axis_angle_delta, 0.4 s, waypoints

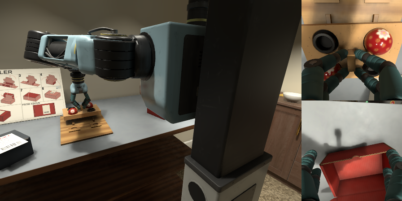R 382 -253 154, 0 0 -100, -5 100 0, 112, tips 19 -66 131, 19 66 131, -19 66 131, -19 -66 131. L 598 279 85, 9 0 -100, 2 100 0, 8, tips 19 11 131, 19 -13 131, -19 -12 131, -19 12 131. Base. Camera -303 352 385, 82 -48 -30, -49 -87 2

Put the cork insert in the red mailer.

right position: -0.1 0.0 0.0; rotation: 0.33 -0.94 -0.01 0.1; gripper: 11.2; thumb: 0.0 0.0 0.0; index: 0.0 0.0 0.0; middle: 0.0 0.0 0.0; ring: 0.0 0.0 0.0
left position: -4.9 0.0 5.7; gripper: 0.0; thumb: 0.0 -1.1 -0.5; index: 0.0 1.8 -0.9; middle: 0.0 1.9 -1.0; ring: 0.0 -1.6 -0.8
base: 0.0 0.0 0.0
